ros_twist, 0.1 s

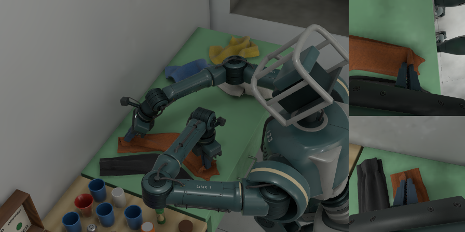R 644 46 816, 51 26 -82, 45 -89 0, 3. L 338 47 811, 0 0 -100, -88 47 1, 4. Base. Camera -221 1115 2174, 38 -62 -68, -89 -46 -8

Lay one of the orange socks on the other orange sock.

right_twist: {linear: {x: -0.001, y: 0.014, z: -0.024}, angular: {x: 0.00, y: 0.00, z: 0.00}}
right_gripper: {position: 0.000}
left_twist: {linear: {x: -0.001, y: 0.011, z: -0.016}, angular: {x: 0.00, y: 0.00, z: 0.00}}
left_gripper: {position: 0.005}
cmd_vel: {linear: {x: 0.000, y: 0.000}, angular: {z: 0.00}}
